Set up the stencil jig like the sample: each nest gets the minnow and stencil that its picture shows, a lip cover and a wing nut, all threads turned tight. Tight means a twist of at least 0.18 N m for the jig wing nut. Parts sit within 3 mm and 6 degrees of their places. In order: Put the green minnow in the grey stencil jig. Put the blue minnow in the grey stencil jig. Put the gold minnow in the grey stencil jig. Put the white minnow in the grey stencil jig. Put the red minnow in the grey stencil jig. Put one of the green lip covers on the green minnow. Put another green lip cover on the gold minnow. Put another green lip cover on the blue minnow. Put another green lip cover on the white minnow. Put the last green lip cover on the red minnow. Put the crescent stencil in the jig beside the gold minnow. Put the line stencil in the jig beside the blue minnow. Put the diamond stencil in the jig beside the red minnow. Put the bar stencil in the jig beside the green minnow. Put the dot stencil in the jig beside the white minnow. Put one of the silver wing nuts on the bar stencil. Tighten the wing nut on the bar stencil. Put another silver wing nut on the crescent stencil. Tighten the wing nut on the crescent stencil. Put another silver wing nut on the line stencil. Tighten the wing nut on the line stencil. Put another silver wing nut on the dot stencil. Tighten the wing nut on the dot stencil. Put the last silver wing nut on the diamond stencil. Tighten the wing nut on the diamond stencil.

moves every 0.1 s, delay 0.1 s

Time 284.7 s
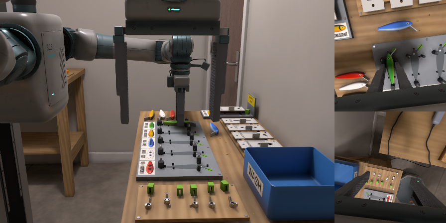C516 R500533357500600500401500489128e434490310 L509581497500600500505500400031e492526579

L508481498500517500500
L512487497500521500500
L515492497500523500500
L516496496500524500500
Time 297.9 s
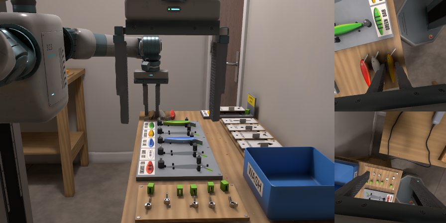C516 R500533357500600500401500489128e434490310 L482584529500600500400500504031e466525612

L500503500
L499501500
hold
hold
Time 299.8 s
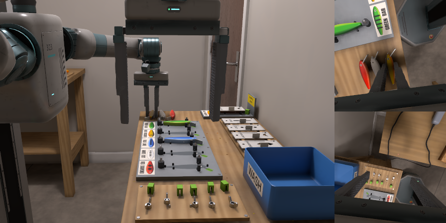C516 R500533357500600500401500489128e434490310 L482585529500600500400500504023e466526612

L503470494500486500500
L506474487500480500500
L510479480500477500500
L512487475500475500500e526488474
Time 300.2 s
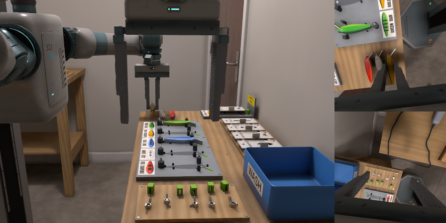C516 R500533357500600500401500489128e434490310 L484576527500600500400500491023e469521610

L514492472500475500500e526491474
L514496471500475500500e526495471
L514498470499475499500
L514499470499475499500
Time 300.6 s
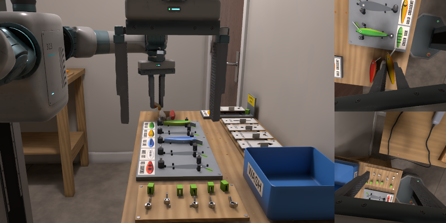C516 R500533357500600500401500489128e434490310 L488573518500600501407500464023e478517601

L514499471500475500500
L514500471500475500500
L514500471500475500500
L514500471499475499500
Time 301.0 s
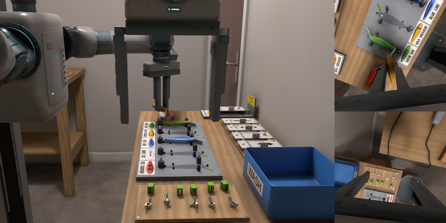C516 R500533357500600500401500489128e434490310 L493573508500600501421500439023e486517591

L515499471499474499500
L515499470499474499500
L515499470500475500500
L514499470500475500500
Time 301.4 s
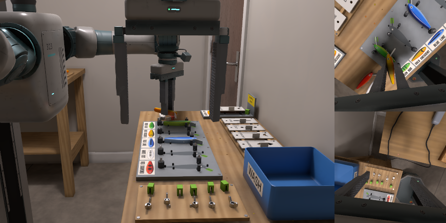C516 R500533357500600500401500489128e434490310 L499573498500600500443500418023e492517582

L514499471500475500500
L514499471500475499500
L514499471499475499500
L514501471499475499500
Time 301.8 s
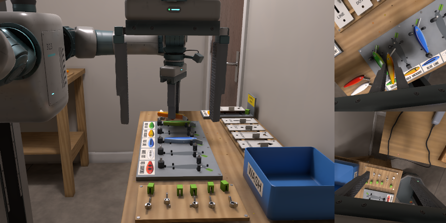C516 R500533357500600500401500489128e434490310 L504573488500600501468501405023e497517572

L514503472499475500500
L511508478500479500500
L507512485500483500500
L503510492
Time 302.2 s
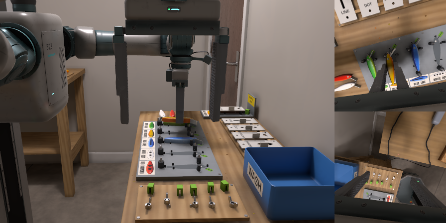C516 R500533357500600500401500489128e434490310 L509574479499600500496500400023e500517563

L501506497499495499500
hold
L499500501
hold
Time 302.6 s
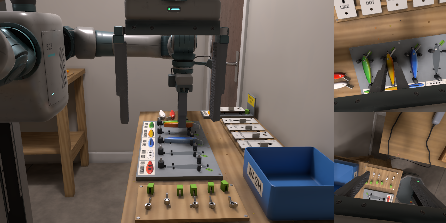C516 R500533357500600500401500489128e434490310 L510577477500600500505500400023e501519561

hold
L499502501
L499505501500501500500
L499508501
L499509501500501500500
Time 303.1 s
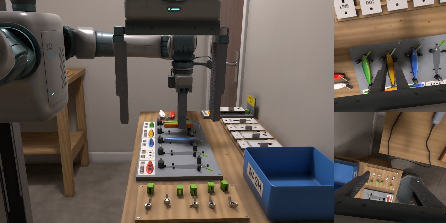C516 R500533357500600500401500489128e434490310 L510578477500600500505500400023e500520561

L499509501
L499508501
L499506501
L499504501
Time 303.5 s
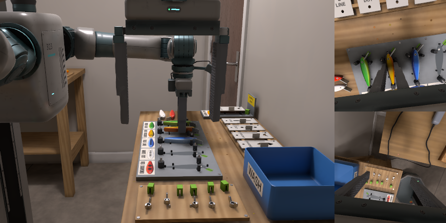C516 R500533357500600500401500489128e434490310 L510581477500600500504500400023e500522561

L499502501
hold
hold
hold
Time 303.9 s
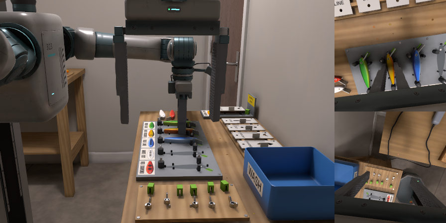C516 R500533357500600500401500489128e434490310 L510582477500600500504500400023e500523561

L499499501500500500510
L499499501500500500508
hold
hold
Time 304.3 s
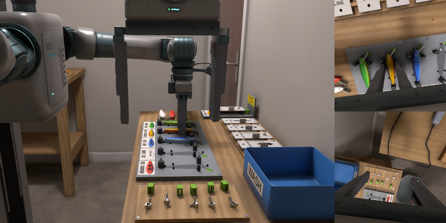C516 R500533357500600500401500489128e434490310 L510582477500600500504500400031e500523561

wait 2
L499492501
L499484502500501500500e501488500
L497477506500507500500
L495476513500513500500
L492481522500519500500
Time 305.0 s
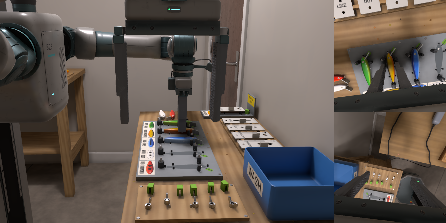C516 R500533357500600500401500489128e434490310 L510579477500600500502500400031e500520561

L490489528500522500500
L489494532500524500500
L489497533500525500500
L489499533500525500500
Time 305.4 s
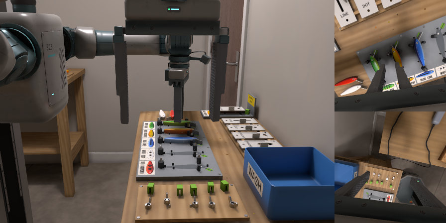C516 R500533357500600500401500489128e434490310 L507574485500600500478500402031e498517569

L489499533500525500500
L489499533500524500500
L489499534501524500500
L488500534501524500500
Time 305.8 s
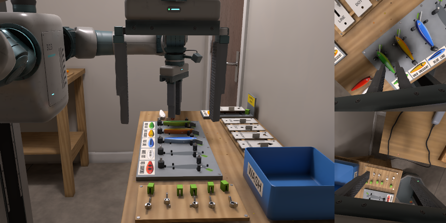C516 R500533357500600500401500489128e434490310 L504574496500600500451500413031e493517580

L488500533501525500500
L488500533500525500500
L489499533500525501500
L489499534500524501500
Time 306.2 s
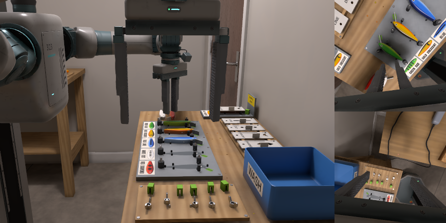C516 R500533357500600500401500489128e434490310 L500574507501600500429501430031e487518590

L489499534500525500500
L489500534500525500500
L488500533500525500500
L489503533501524500500e475499527
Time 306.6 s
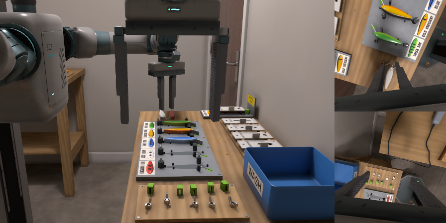C516 R500533357500600500401500489128e434490310 L497574517500600500412500453031e479519600

L489506530501524500500
L492512523500521500500
L494516515500517500500
L497513508
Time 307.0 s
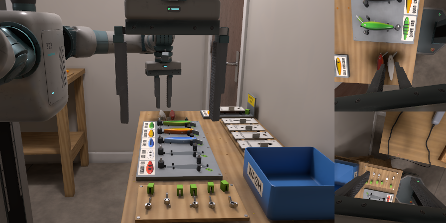C516 R500533357500600500401500489128e434490310 L493576527500600500402500478031e471519608

L499507504500505500500
hold
hold
hold
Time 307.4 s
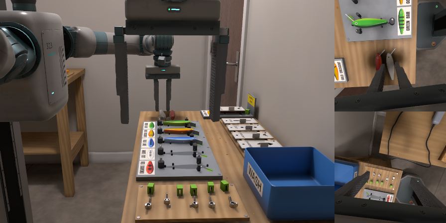C516 R500533357500600500401500489128e434490310 L493579529500600500401500487031e469521610

hold
L498503501
L498508501
L498512501
L499513501
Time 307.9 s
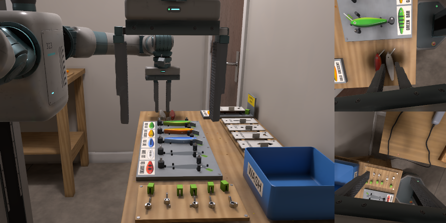C516 R500533357500600500401500489128e434489310 L493581529500600500401500487031e469521610

L499512501
L499510500
L499506500
L499503500
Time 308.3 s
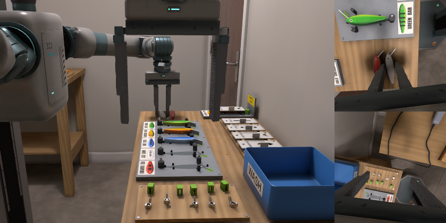C516 R500533357500600500401500489128e434489310 L493585529500600500401500487031e468524610

hold
hold
L499500501500500500493
hold
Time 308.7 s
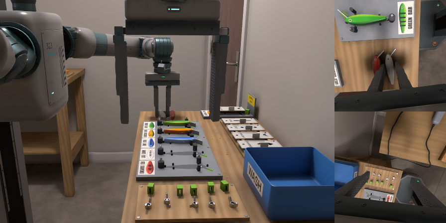C516 R500533357500600500401500489128e434489310 L493585529500600500401500487027e468525610

L499500501500500500493
hold
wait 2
L499491500500500500493
L500482499500499500504
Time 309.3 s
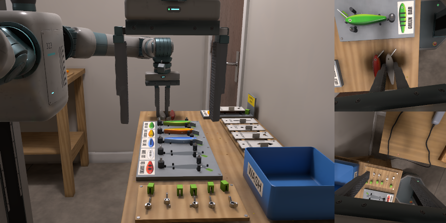C516 R500533357500600500401500489128e434489310 L493585529500600500401500487023e468525610

L501470491500493499500
L503465481500486499500
L506470466500480500500
L508481454500476501500
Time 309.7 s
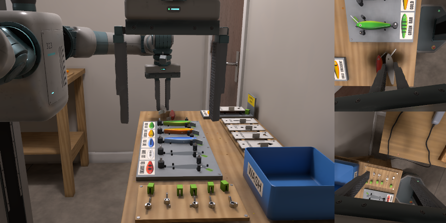C516 R500533357500600500401500489128e434489310 L493576526501600500402501478023e471521608

L510491447500475500500e542493451
L510496444500475500500e540495449
L510498443500475500500
L510498443500475500500
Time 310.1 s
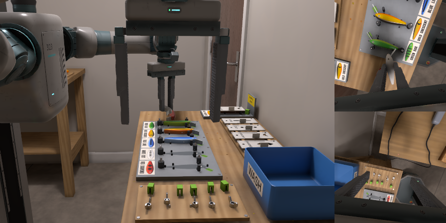C516 R500533357500600500401500489128e434490310 L497573508500600501413500451023e484518593

L509499443499475499500
L510500443499475499500
L510500443499474499500
L510499443500474500500
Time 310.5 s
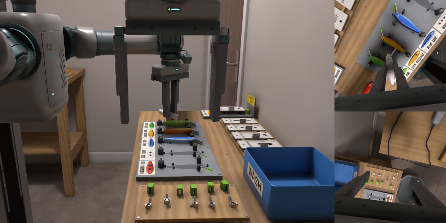C516 R500533357500600500401500489128e434490310 L501573489500600501430500428023e495517575

L510499443500475499500
L510499443499475499500
L510499443499475499500
L510499444499475499500
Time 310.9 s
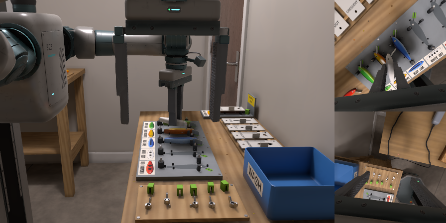C516 R500533357500600500401500489128e434490310 L505573470500600501454501411023e502516556

L510499443499475499500
L510499443499475499500
L510500444499475499500e503495444
L509503447499476500500
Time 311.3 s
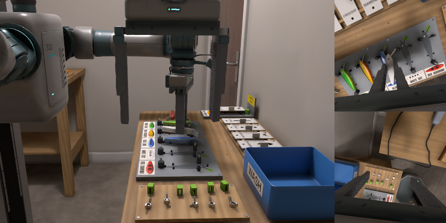C516 R500533357500600500401500489128e434490310 L509573451500600501481501402023e505516537

L507508459499480500500
L504512473499486499500
L501510487499492499500
hold
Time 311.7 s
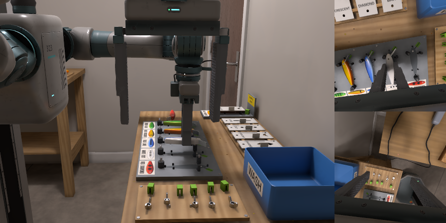C516 R500533357500600500401500489128e434490310 L511576438500600501503501400023e505516523

hold
L499500501
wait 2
L499502501
L500505501
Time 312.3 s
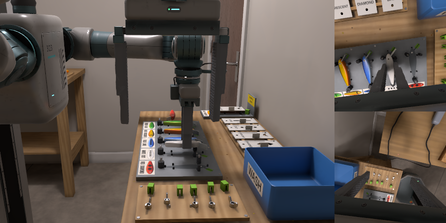C516 R500533357500600500401500489128e434490310 L511577437500600500505500400023e505517522

L500508501
L499509501
L499509501
L499508501
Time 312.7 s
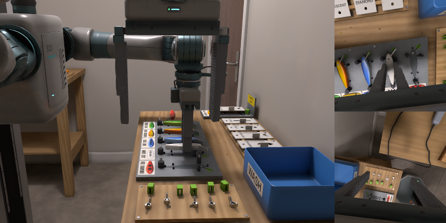C516 R500533357500600500401500489128e434490310 L511580437500600500505500400023e505518522

L499506501
L499504501
hold
hold
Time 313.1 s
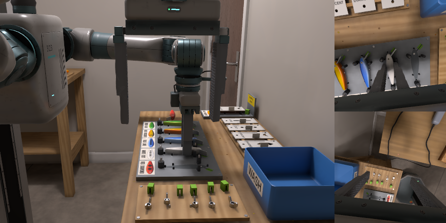C516 R500533357500600500401500489128e434490310 L511582437500600500505500400023e505520522

hold
L499499501500500500510
L499499501500500500508
hold
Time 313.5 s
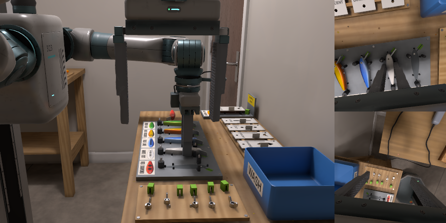C516 R500533357500600500401500489128e434490310 L511583437500600500505500400033e505520522

hold
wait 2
L499491501
L499483502500501500500
L498476512500506500500
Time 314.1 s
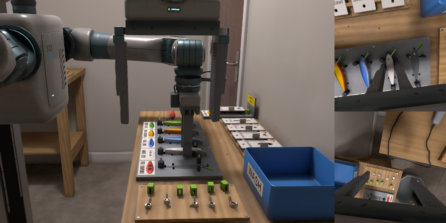C516 R500533357500600500401500489128e434490310 L511582437500600500505500400031e505520522

L497475524500513500503
L496481537500519500500
L495489546500523500500
L495495551500525500500
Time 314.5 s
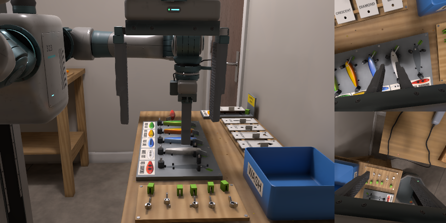C516 R500533357500600500401500489128e434490310 L511575443500600500493500400034e505516528

L495498552500525500500
L495499552501525500500e495499548
L494499553501525500500
L494499553501525500500
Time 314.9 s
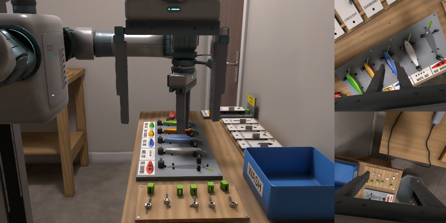C516 R500533357500600500401500489128e434490310 L510574459500600500465500406034e504516544

L494500553501525501500
L495500553500525501500
L495499553500525500500
L495499553500525500500
